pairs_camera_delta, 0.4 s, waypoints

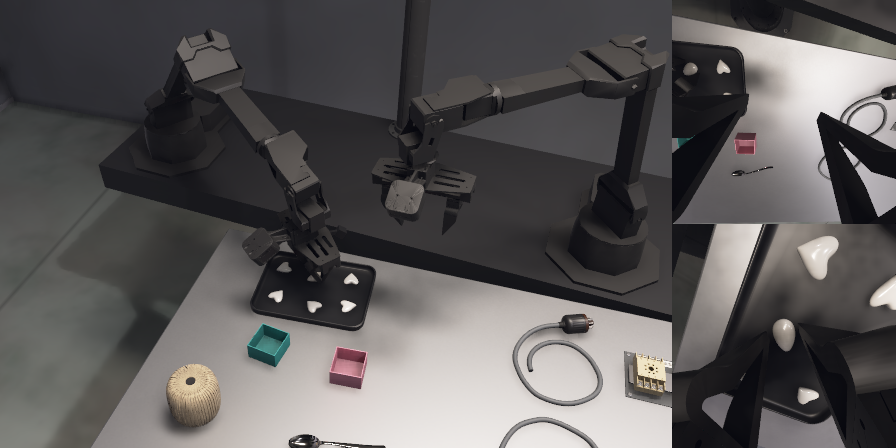R -38 88 1179, 7 72 69, 51 57 -65, 29. L 136 0 1043, 6 74 67, 92 21 -32, 66. Camera 868, 0 -75 -66

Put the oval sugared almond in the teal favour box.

R: position x=+0 y=+1 z=+1 rotation rx=+0.0 ry=-0.1 rz=+0.1 grip=-12 | L: position x=+0 y=+0 z=+0
